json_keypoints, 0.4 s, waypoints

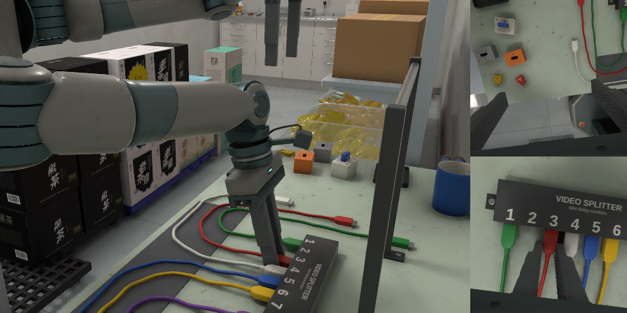R 687 79 838, 24 0 -97, 0 -100 0, 19. L 582 398 1119, 0 0 -100, 0 -100 0, 128. Camera 877 -518 1256, -37 85 -36, 91 41 1
{"right": {"points": [657.9, 78.6, 954.0, 687.2, 98.1, 837.7, 687.2, 59.1, 837.7]}, "left": {"points": [581.8, 398.4, 1239.4, 581.8, 324.1, 1119.6, 581.6, 472.1, 1119.3]}}

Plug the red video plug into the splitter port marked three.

{"right": {"points": [657.6, 77.2, 953.0, 689.2, 87.0, 837.2, 689.1, 66.8, 837.3]}, "left": {"points": [583.9, 398.5, 1238.4, 583.9, 324.4, 1118.5, 583.7, 472.4, 1118.3]}}
